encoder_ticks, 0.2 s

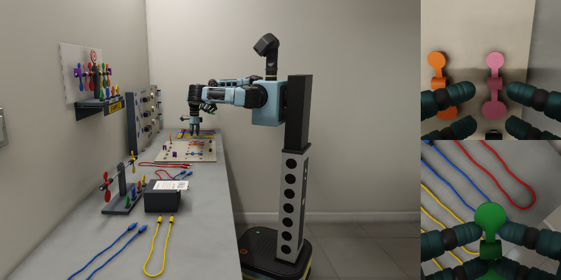R joints 101 42 -101 76 -91 80 -41, 608 -272 144, 20 -5 -98, -26 -97 0, 12, tips 19 -14 108, 19 14 109, -19 10 108, -19 -10 109. L joints 94 17 -106 77 -83 76 -1, 519 48 51, 0 0 -100, 49 -87 0, 24, tips 19 20 109, 19 -20 109, -19 -20 109, -19 21 109. Torso joints 693. Base. Camera -459 1552 470, 48 -84 -24, -87 -50 0
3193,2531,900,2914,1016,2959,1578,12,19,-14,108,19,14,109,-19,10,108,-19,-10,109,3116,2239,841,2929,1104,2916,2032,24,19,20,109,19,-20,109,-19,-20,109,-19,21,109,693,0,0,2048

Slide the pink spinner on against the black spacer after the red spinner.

3193,2531,900,2914,1016,2959,1578,0,19,-12,107,19,9,106,-19,4,105,-19,-4,105,3108,2230,839,2920,1098,2906,2034,24,19,20,109,19,-20,109,-19,-21,109,-19,21,109,693,0,0,2048
